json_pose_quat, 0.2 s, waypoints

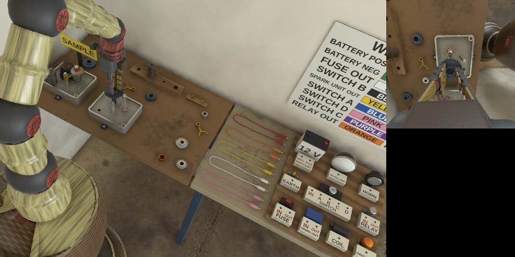R 502 104 137, 0 0 -100, -99 -11 0, 25. Base. Camera -192 -467 1169, 56 18 -81, 50 -85 16
{"arm": {"position": [0.502, 0.104, 0.137], "rotation": [0.001, 0.743, -0.669, -0.002], "gripper": 0.025}, "base": [0.000, 0.000, 0.000]}

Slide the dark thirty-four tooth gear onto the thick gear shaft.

{"arm": {"position": [0.501, 0.105, 0.127], "rotation": [-0.001, 0.743, -0.669, 0.000], "gripper": 0.000}}
